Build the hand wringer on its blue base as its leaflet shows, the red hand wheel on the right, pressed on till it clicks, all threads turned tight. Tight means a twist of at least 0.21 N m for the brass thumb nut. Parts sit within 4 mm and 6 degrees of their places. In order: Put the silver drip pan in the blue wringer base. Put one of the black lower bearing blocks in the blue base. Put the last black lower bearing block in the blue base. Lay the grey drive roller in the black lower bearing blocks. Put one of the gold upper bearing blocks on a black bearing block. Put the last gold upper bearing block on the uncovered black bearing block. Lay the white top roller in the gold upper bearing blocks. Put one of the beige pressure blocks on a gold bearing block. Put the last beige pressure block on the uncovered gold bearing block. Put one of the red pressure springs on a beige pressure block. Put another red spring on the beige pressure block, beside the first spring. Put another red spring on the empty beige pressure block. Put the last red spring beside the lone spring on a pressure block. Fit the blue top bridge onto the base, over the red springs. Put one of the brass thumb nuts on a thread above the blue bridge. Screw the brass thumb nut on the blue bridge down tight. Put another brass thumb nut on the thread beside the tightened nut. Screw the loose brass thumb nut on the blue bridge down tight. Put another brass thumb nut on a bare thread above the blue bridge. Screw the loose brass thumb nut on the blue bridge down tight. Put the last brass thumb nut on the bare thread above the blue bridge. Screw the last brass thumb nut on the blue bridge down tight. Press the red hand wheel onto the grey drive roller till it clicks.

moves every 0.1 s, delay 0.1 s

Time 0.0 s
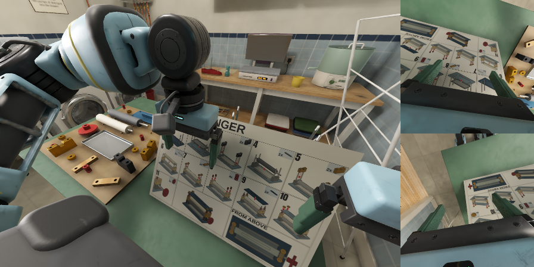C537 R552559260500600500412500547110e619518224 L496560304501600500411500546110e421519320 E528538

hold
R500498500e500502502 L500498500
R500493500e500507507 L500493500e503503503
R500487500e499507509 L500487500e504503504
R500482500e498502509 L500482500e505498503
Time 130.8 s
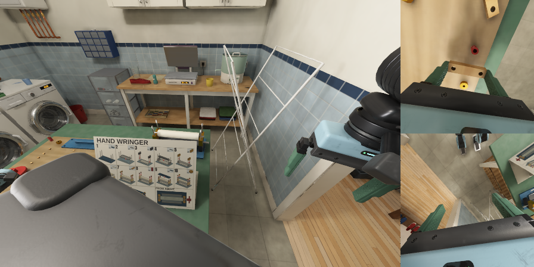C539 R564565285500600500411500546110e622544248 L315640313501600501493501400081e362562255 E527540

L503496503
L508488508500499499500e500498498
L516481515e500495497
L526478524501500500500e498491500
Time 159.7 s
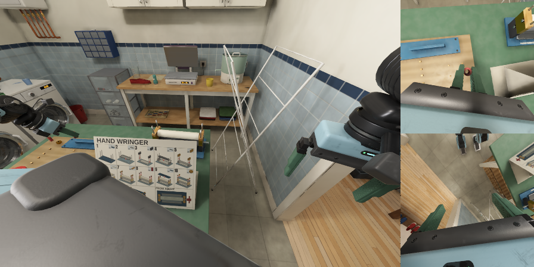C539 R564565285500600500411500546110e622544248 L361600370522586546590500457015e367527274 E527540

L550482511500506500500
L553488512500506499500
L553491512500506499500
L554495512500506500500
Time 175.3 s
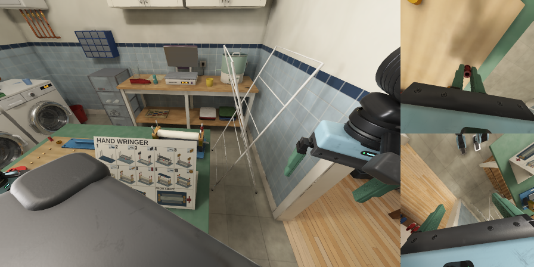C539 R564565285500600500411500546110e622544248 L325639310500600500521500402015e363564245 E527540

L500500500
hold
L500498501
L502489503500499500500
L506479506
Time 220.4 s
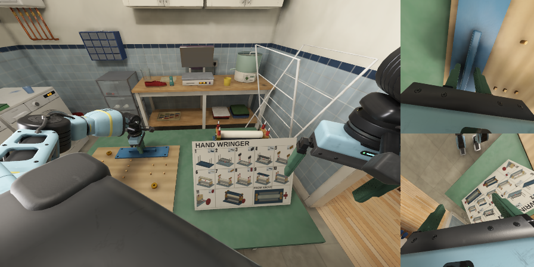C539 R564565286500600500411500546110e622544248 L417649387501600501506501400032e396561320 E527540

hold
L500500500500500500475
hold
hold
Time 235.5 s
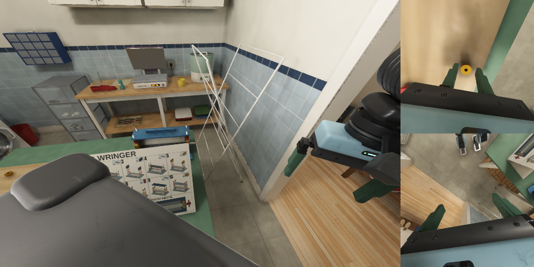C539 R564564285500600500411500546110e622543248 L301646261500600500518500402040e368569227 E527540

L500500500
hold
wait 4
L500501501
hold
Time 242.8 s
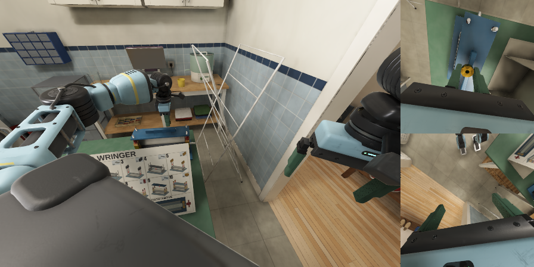C539 R564564285500600500411500546110e622543248 L464603394500600500514500401027e417546332 E527540

L534502514
L521504509501501500500
L509503504
L502501501
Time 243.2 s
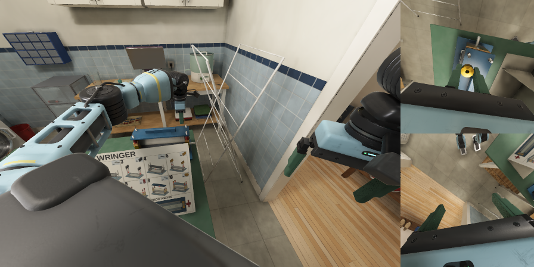C539 R564564285500600500411500546110e622543248 L479604400500600500512500401027e435547336 E527540

hold
hold
hold
hold
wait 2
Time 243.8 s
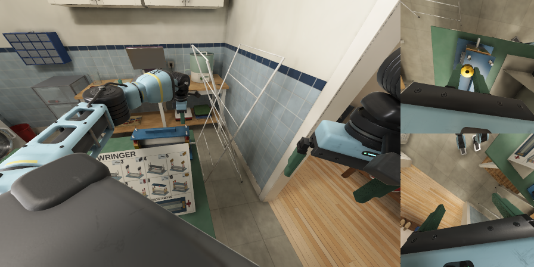C539 R564564285500600500411500546110e622543248 L480605400500600501512501401027e436547336 E527540

L506503501499500499500
L511506501
L511508500
L508507500
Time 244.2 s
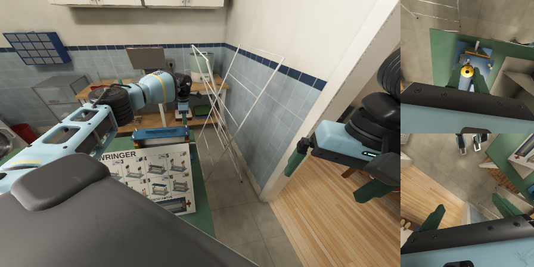C539 R564564285500600500411500546110e622543248 L483606400501600500512500401027e439548336 E527540

L503505500
hold
hold
L500500500
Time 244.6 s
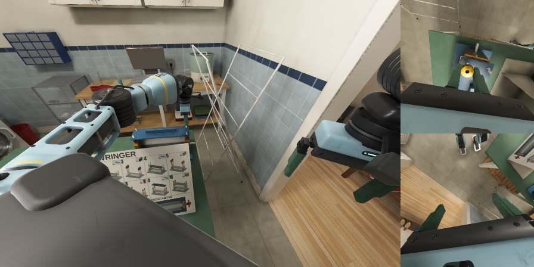C539 R564564285500600500411500546110e622543248 L484608400501600500512500401027e440549336 E527540

hold
L500503500
L500505500
L500506500
L500506500
L500507500
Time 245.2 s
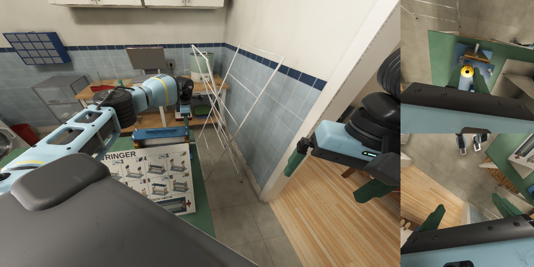C539 R564564285500600500411500546110e622543248 L484610400501600500512500401027e441550336 E527540

L500510500
hold
L500509500499501500500
hold
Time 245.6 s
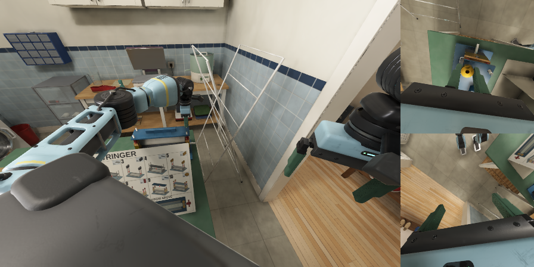C539 R564565285500600500411500546110e622544248 L484612400500600500512500401027e441551337 E527540

hold
L501499501500522499500
L501499501500545499500
L501500501500554499500
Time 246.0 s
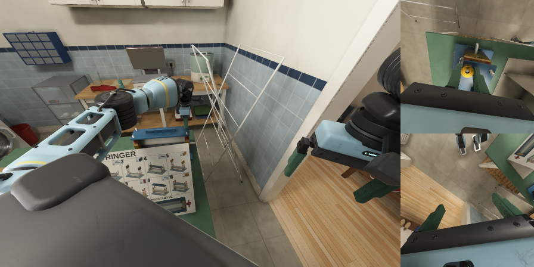C539 R564564285500600500411500546110e622543248 L484612400501600499500499400027e441551336 E527540

L501500501499554499500
L501500501499554499500
L501499501500555499500
L502499501500555499500
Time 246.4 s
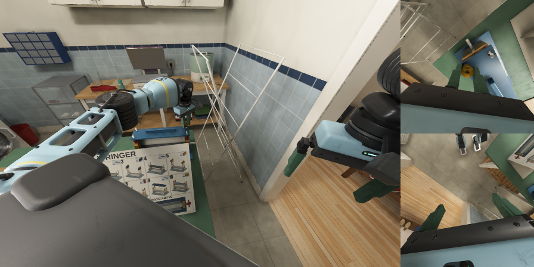C539 R564564285500600500411500546110e622543248 L484613400502600498428500431027e441552336 E527540

L501500501499555499500
L501500502499555499500
L501500502500547499510
L501500502501510500508
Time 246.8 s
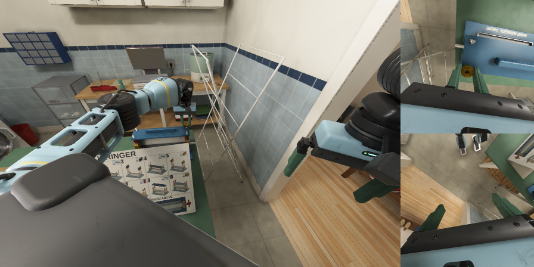C539 R564564285500600500411500546110e622543248 L484613400501600497400502505027e443552336 E527540

L502500501501471501500
L501500500501452501500e499496500
L500500499501448500500
L499499499501447500500
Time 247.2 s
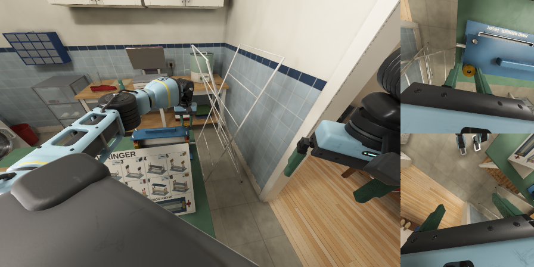C539 R564564285500600500411500546110e622543248 L485613400501600498401501483035e443552336 E527540

L500501499500447500500
L500500500500448501500
L500500501501448501500
L500500501501447501500
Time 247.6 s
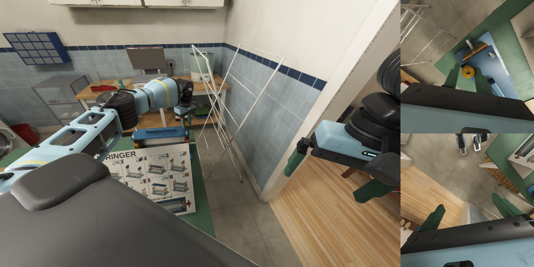C539 R564564285500600500411500546110e622544248 L485613400502600499441500419035e442551336 E527540

L499500500501447501500
L500500499501448501500
L500500500501448500500
L500500500501448500500
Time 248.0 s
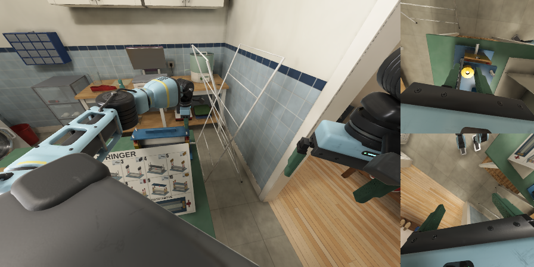C539 R564564285500600500411500546110e622544248 L485612400501600500515500401035e441551336 E527540

L500500500500448501500
L500500500500448501500
L500500500501447501500
L499500500501447501500e500496500
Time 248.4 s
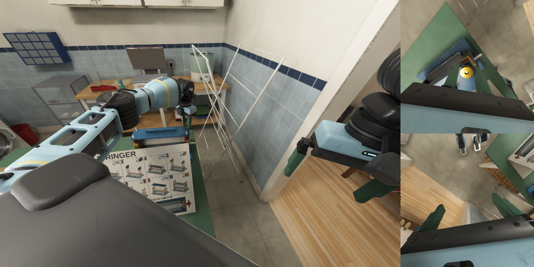C539 R564564285500600500411500546110e622543248 L485612400500600499580499440035e442551336 E527540

L499500500501448501500
L500500500501448500500
L501500500501448500500
L500500500501448501500
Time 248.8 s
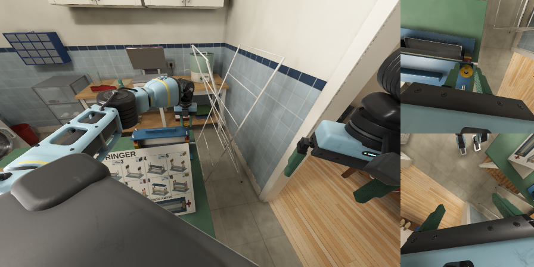C539 R564564285500600500411500546110e622543248 L485613400500600499599500513035e442550336 E527540

L500500500500448501500
L500500500500448501500
L500500500501447501500
L500500499501447501500
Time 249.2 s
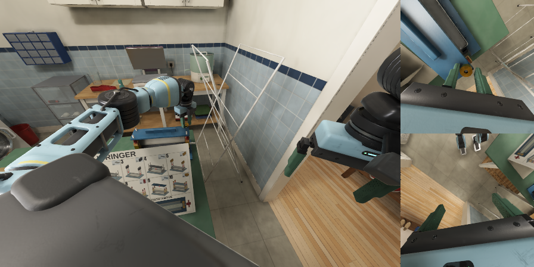C539 R564564285500600500411500546110e622543248 L485613400499600498562502579035e443550336 E527540

L500500500501448500500
L500500500501448500500
L500500500500455500484
L500500500500491500500
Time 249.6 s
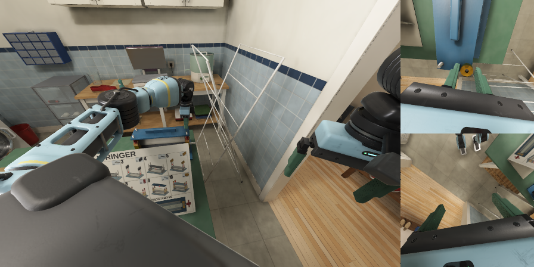C539 R564564285500600500411500546110e622543248 L485613400500600498489502599035e443550336 E527540

L500500500500530500500
L500500501499548500500
L499500501499552499500
L499500501499553499492
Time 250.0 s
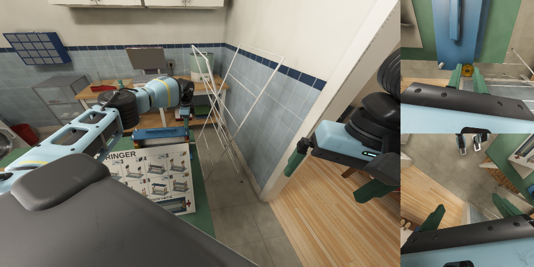C539 R564564285500600500411500546110e622543248 L485613400500600498510502599025e443550337 E527540

L499500502500554499500
L500500503500554499500
L500500503499553499500e502497500
L500500503499553499500
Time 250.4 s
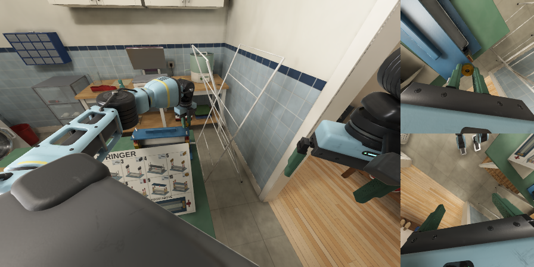C539 R564564285500600500411500546110e622543248 L485613400500600499577501564025e442551337 E527540

L501500504500553500500
L501500504500553499500
L502500504500553499500
L502500504500553499500
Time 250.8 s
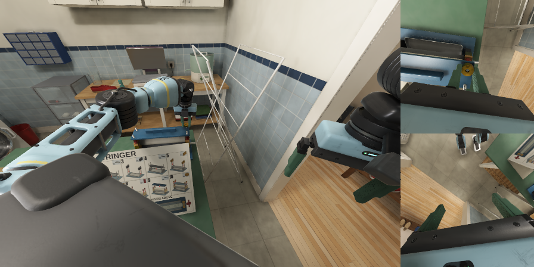C539 R564564285500600500411500546110e623544248 L484613400500600499600500492025e442550337 E527540

L503500504500554498500
L503500504500554498500
L504500504500554498500
L504500503500553498500
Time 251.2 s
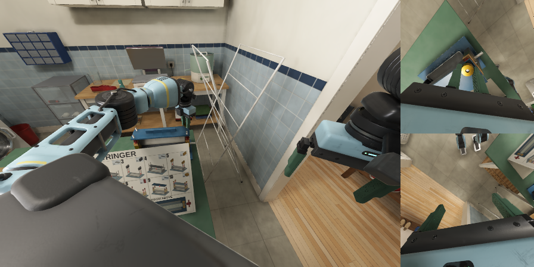C539 R564564285500600500411500546110e623543248 L484613400499600499565500424025e441551337 E527540

L505500503499553498500
L505500502499553498500
L505500502499553497500
L505500501499554497500
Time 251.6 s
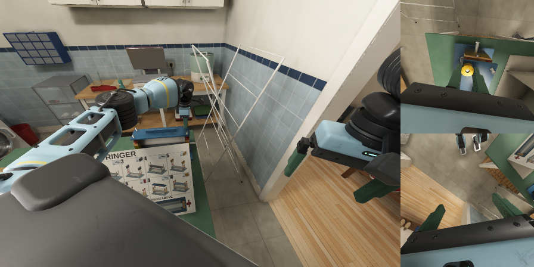C539 R564564285500600500411500546110e623543248 L484613400500600500494500400025e441551336 E527540

L505500501499554498500
L505500500499554498500
L505500500499554498500
L504500499498554499500
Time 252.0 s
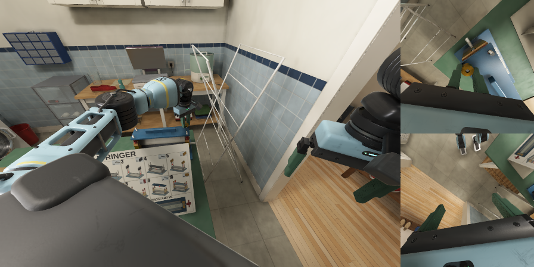C539 R564564285500600500411500546110e623543248 L484613400501600499426500433025e441552336 E527540

L504500499499553499500
L504500499499553499500
L503500499498546499510
L503500499499511499500
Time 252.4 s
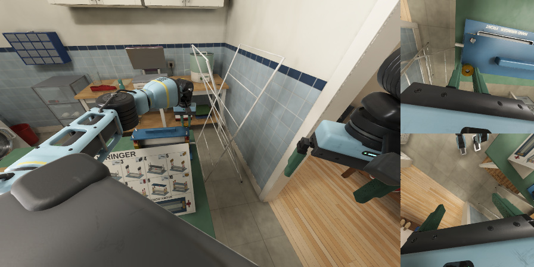C539 R564564285500600500411500546110e622543248 L484613400501600499400501504025e442552336 E527540

L502500499500472500500
L500500500500452500500
L499500500500447500500e499496500
L500500500501447500500
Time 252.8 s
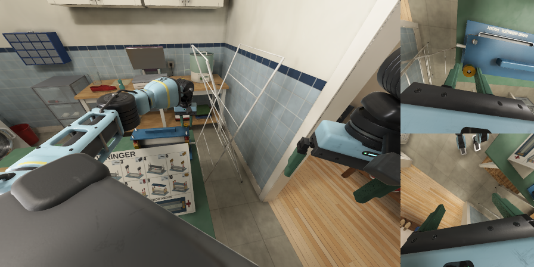C539 R564564285500600500411500546110e622543248 L485613400501600498401501484035e442552336 E527540

L500499500501448501500
L500500500500448501500
L500501500500447501500
L500501500501448501500
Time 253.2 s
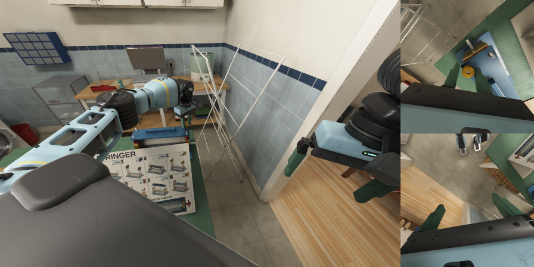C539 R564564285500600500411500546110e622543248 L485613400501600499441500419035e442551336 E527540

L499500500501448501500
L499499500501448500500
L500500500501447500500
L500500500501448501500
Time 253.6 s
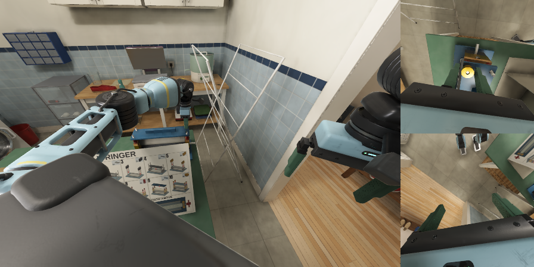C539 R564564285500600500411500546110e622543248 L485613400501600500515499401035e441551336 E527540

L501500500501452501500
L500500500500469500500
L500500500500488500500
hold
